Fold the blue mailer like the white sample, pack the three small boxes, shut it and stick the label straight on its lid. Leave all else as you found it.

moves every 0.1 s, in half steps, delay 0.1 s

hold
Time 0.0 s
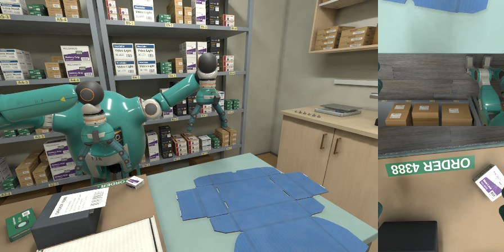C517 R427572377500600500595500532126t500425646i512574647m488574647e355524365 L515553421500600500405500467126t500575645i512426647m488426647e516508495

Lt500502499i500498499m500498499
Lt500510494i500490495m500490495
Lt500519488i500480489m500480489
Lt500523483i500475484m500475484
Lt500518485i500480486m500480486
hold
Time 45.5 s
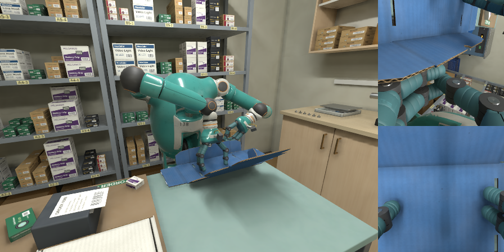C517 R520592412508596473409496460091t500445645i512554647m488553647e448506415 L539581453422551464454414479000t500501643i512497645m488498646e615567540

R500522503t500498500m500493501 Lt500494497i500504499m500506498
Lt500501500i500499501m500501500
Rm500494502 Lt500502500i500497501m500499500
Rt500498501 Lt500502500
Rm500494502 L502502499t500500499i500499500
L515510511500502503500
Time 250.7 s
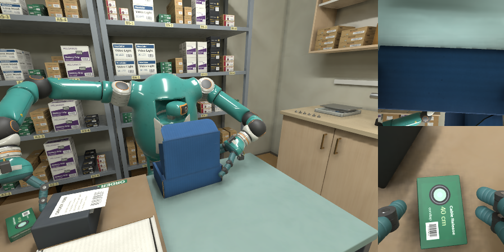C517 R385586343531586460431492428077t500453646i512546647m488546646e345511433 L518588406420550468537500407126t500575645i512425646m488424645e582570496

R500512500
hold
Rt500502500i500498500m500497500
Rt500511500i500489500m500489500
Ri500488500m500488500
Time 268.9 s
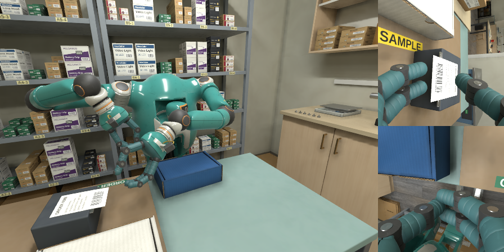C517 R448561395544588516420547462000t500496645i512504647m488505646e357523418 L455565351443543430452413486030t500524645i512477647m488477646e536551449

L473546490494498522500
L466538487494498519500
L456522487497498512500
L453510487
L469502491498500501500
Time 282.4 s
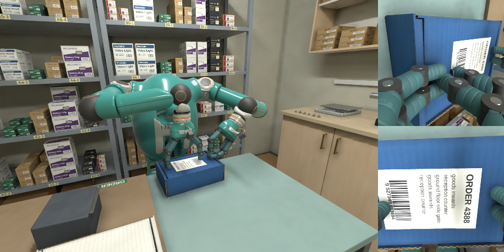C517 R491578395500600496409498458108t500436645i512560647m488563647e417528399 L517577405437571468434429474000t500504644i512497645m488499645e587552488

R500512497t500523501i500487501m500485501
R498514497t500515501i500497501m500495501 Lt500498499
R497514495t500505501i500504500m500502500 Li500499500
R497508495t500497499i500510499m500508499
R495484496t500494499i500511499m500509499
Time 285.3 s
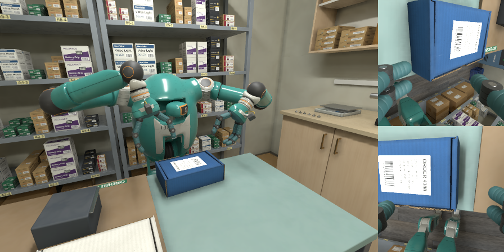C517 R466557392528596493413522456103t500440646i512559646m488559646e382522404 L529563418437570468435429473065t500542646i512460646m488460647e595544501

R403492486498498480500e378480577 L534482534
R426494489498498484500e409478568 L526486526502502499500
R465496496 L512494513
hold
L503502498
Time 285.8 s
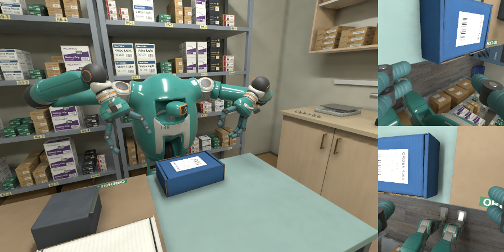C517 R448555390541591491418533453103t500440646i512559646m488559646e356519419 L535559425437571469434430474066t500542646i512460646m488459647e598541509

hold
hold
hold
R499500498 L500498500
hold
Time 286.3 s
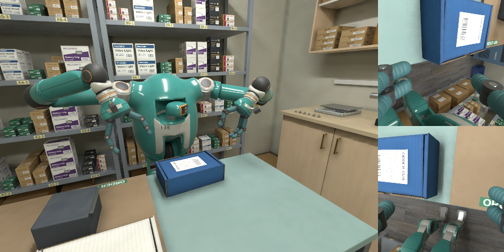C517 R448555390541591492418533453103t500440646i512559646m488559646e356519419 L536559425437571469434430474066t500542646i512460646m488459647e598541509

hold
R498500501
hold
hold
hold
hold
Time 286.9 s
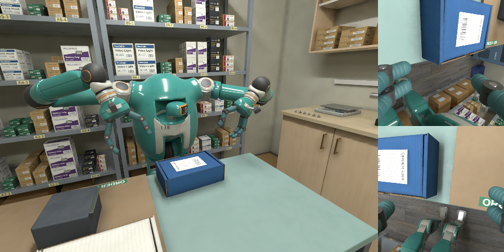C517 R448555389541591492418533453103t500440646i512559646m488559646e356519419 L536559425437571469434430473066t500542646i512460646m488459647e598540509

hold
hold
hold
hold
hold
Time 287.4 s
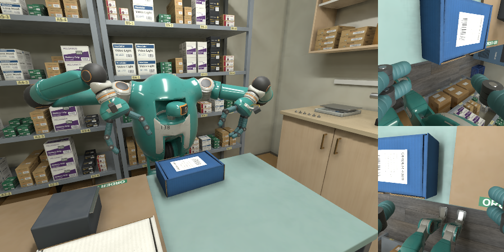C517 R448555389541591492418533453103t500440646i512559646m488559646e356519419 L536559425437571469434430473066t500542646i512460646m488459647e598540509

done
